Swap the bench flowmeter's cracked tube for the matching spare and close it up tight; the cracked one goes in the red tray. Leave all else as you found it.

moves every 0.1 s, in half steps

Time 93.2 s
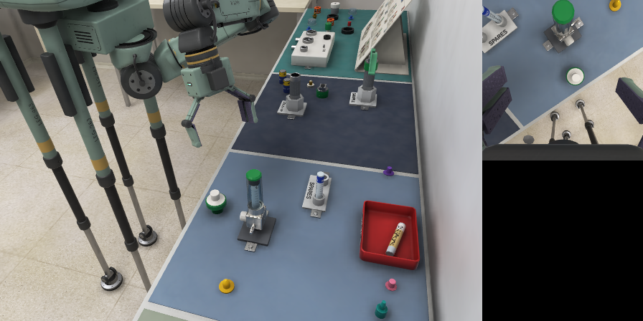C538 R482609410519595475420500439120e503576505

done
